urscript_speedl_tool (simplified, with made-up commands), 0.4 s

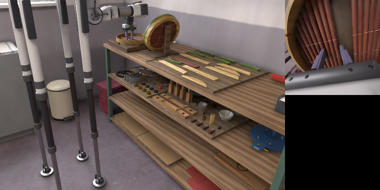R -104 475 2057, -1 100 0, 82 0 57, 42. Base. Camera 1365, 1 44 90, 100 -2 0

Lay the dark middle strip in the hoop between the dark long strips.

speedl(in_tool([-0.001, -0.002, -0.077, 0.00, 0.00, 0.00]), a=5)
rq_move(158)
set_base([0.000, 0.000, 0.000])
